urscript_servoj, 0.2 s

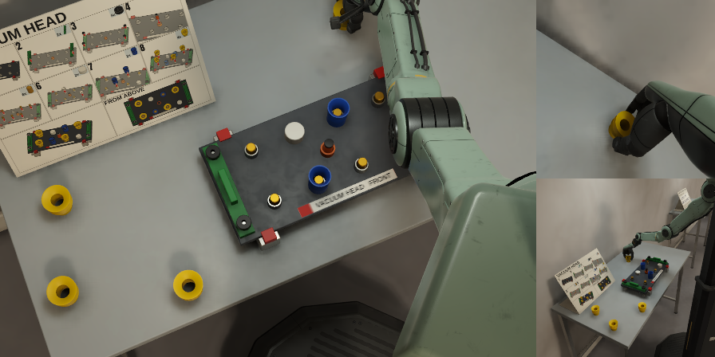R joints -26 37 36 14 -37 -23, 688 353 881, 0 0 -100, 76 65 0, 30, tips 19 22 149, 19 90 150, 8 52 89, -13 48 79. Torso joints 837. Base. Camera -149 164 2245, 30 13 -94, 41 -91 1
servoj([-0.4553, 0.6409, 0.6256, 0.2498, -0.6537, -0.4068])
rq_move(188)
set_thumb([0.019, 0.022, 0.149])
set_index([0.019, 0.090, 0.150])
set_middle([0.008, 0.052, 0.089])
set_ring([-0.013, 0.048, 0.079])
set_torso([0.837])
set_base([0.000, 0.000, 0.0000])

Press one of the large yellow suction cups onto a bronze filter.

rq_move(224)
set_thumb([0.019, 0.025, 0.149])
set_index([0.019, 0.084, 0.150])
set_ring([-0.013, 0.048, 0.080])
set_base([0.000, 0.000, -0.0002])
